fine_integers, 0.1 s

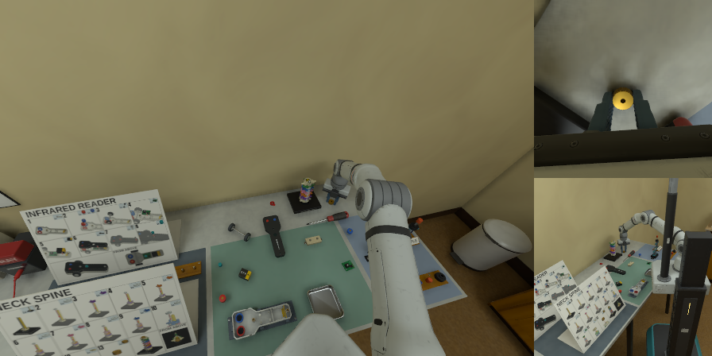R 602 461 15, 1 0 -100, 37 -93 1, 25. Base. Head 50 46. Camera -24 212 796, 45 53 -72, 77 -64 0
60176,46058,1534,30827,5831,142,2531,0,0,0,8731,8046

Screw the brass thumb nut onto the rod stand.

59781,45961,3552,30801,5827,89,2038,26,2,0,8722,8043
